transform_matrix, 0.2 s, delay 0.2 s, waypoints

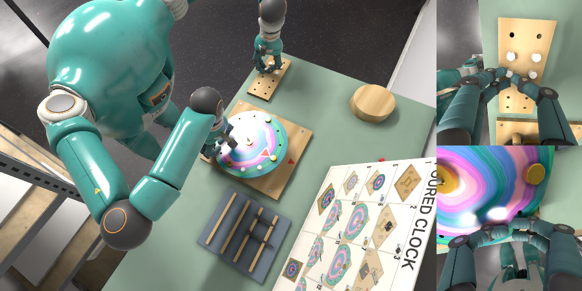R 392 -67 883, 2 2 -100, -26 -97 -2, 3, tips 0 -9 124, 12 11 125, -12 11 128. L 404 267 881, -1 0 -100, 100 -6 -1, 2, tips 0 11 145, 12 -12 147, -12 -5 145. Base. Camera 605 -329 1594, -27 33 -90, 88 46 -10
right matrix: 0.966 -0.259 0.019 0.392 -0.260 -0.965 0.018 -0.067 0.014 -0.022 -1.000 0.883; gripper: 0.003; thumb: 0.000 -0.009 0.124; index: 0.012 0.011 0.125; middle: -0.012 0.011 0.128
left matrix: 0.056 0.998 -0.006 0.404 0.998 -0.056 0.001 0.267 0.001 -0.006 -1.000 0.881; gripper: 0.002; thumb: 0.000 0.011 0.145; index: 0.012 -0.012 0.147; middle: -0.012 -0.005 0.145
base: 0.000 0.000 0.000

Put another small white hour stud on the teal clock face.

right matrix: 0.967 -0.255 0.002 0.393 -0.255 -0.967 0.020 -0.086 -0.003 -0.020 -1.000 0.915; gripper: 0.014; thumb: 0.000 -0.016 0.130; index: 0.012 0.015 0.130; middle: -0.012 0.015 0.131
left matrix: 0.157 0.988 -0.008 0.406 0.988 -0.157 0.002 0.252 0.001 -0.008 -1.000 0.900; gripper: 0.000; thumb: 0.000 0.007 0.144; index: 0.012 -0.005 0.145; middle: -0.012 -0.006 0.145
